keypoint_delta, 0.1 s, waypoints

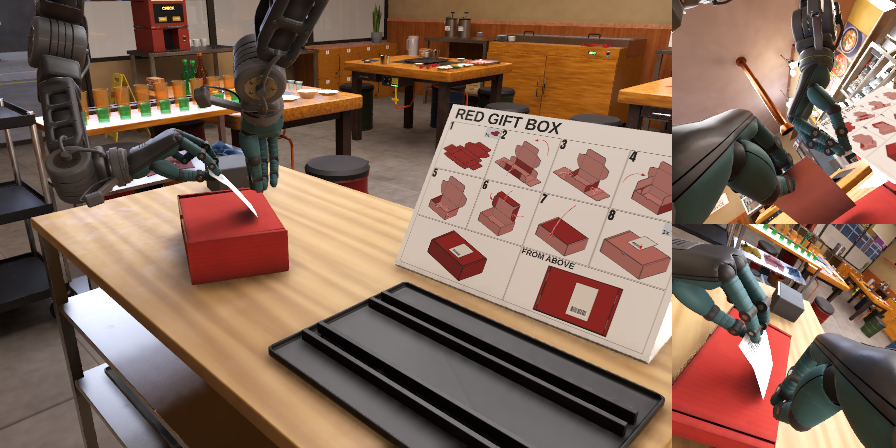R -134 286 908, 0 100 0, -13 0 99, 0, tips 14 39 124, 21 48 125, 4 49 125, -12 51 121. L -219 280 956, 81 52 28, -50 85 -13, 0, tips 15 -41 123, 23 -52 125, 6 -52 125, -10 -43 56. Base. Camera 1262, 0 37 93, 100 1 0

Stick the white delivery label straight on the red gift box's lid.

R488507527t501503499i500501500m500500501r500501501 L507503505497500507497500507t501488495i499507497m500506497r500500500 B500500500
